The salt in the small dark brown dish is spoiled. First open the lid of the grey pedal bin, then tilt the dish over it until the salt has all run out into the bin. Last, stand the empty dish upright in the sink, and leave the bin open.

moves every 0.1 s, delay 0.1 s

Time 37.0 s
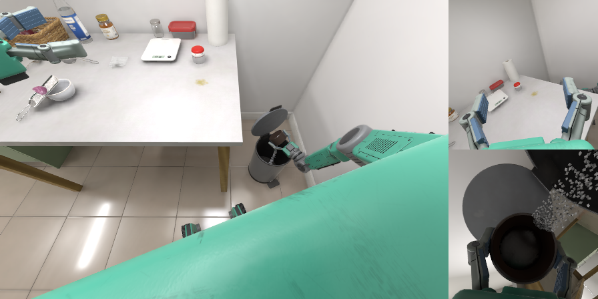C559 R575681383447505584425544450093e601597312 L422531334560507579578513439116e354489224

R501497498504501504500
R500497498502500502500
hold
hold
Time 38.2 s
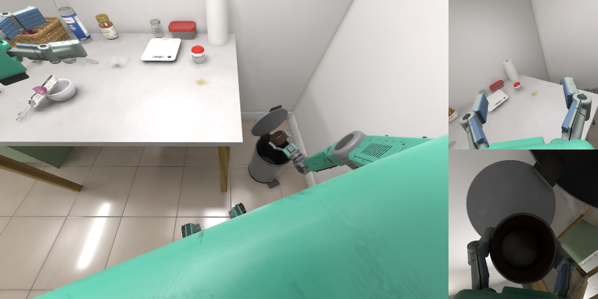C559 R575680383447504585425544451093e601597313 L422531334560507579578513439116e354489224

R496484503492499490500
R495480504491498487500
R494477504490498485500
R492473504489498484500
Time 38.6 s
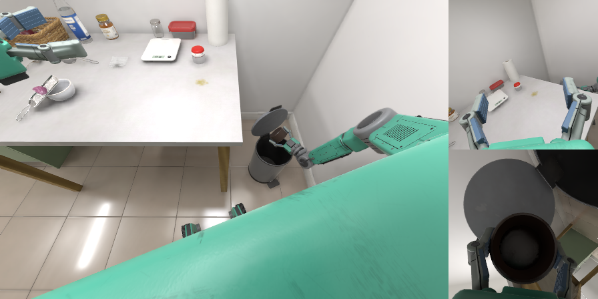C559 R573674384449523583433550445093e612579321 L422531334560507579578513439116e354489224

R491471504488497484500
R490467504488497483500e521450509
R490465503489497483500
R488462502490496484500
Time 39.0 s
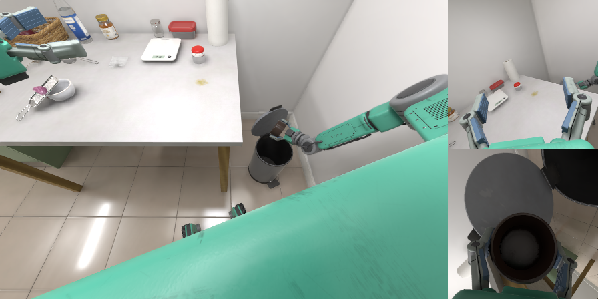C559 R569662386455548575448555434093e622558324 L422531334560507579578513439116e354489224

R488462501491495484500
R486461500492493484500
R485461499493492484500e489451516
R483461498495491483500e473442525 Le501500502
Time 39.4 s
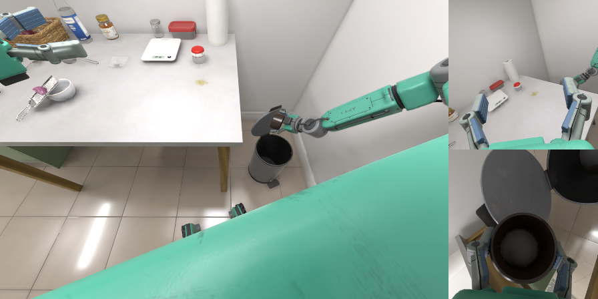C559 R563647386461566565467556424092e624540327 L422531334560507579578513439116e353489224

R484461499496490483500e455435530
R487462499497490483500e443433528
R488461499498489483500e434432522
R488462497500488483500e432438514
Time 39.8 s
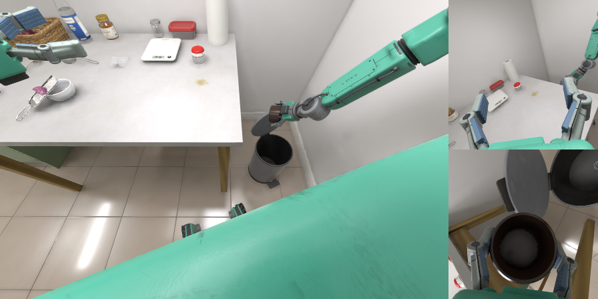C559 R558632384468577556492556418092e605513336 L422531334560507579578513439116e354489223

R487462497501487484500e433445506
R487464496501487485500e436452499
R487464495502486486500e437455493
R487465494503485486500e439461489
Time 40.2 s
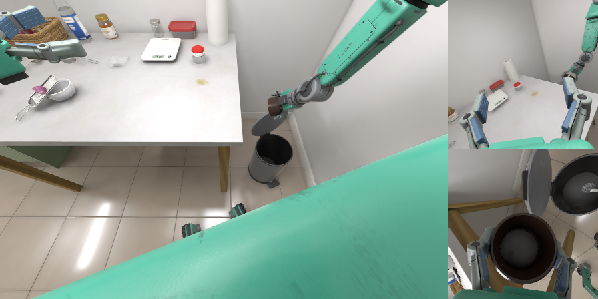C559 R553618382475582551520556420092e580492336 L422531334560507579578513439116e354489223

R486465494503484486500e442464484
R487466494503485487500e446470481
R488466494503485487500e449472477
R489467494504485487500e455476476
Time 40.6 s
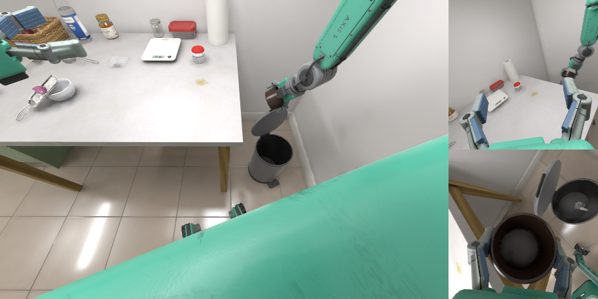C559 R549607380479584550544554428092e563481330 L422531334560507579578513439116e354489223

R490467495505485488500e465478475
R492467496506485488500
R493467496506485488500
R493467496506485488500
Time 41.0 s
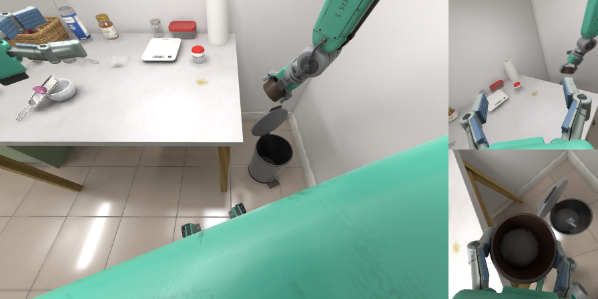C559 R545594378483584552567548444092e548471319 L422531334560507579578513439116e354489224

R494467496506485488500
R494467497506485489500
R493467497506486489500
R493467498506486488500
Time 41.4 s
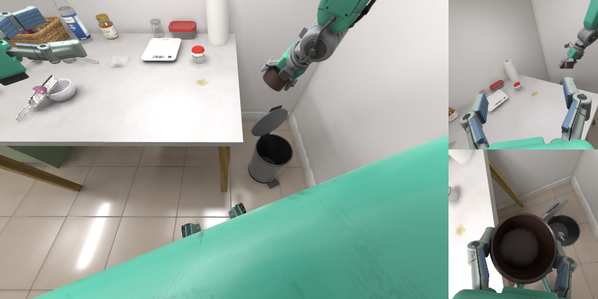C559 R542579377486581556586538466092e539462304 L422531334560507579578513439116e354489224

R492466499506486487500
R492465500507486487500e495487473
R491464501507487487500e497488473
R491464502506488487500e497489474
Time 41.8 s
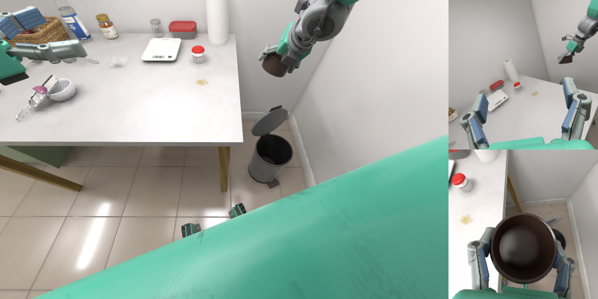C559 R538567377489579561596525485092e537457295 L422531334560507579578513439116e354489224

R491464504506488486500e498491476
R492467504506489487500e501492480
R493472503505491490500
R495478502504494493500
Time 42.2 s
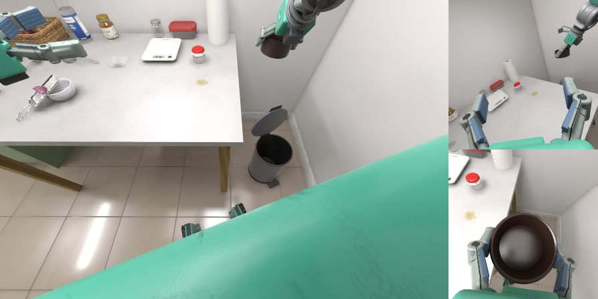C559 R534553379494575566600505503092e537452283 L422531334560507579578513439116e355489224

R497484501503496495500
R499491500502498497500
hold
hold
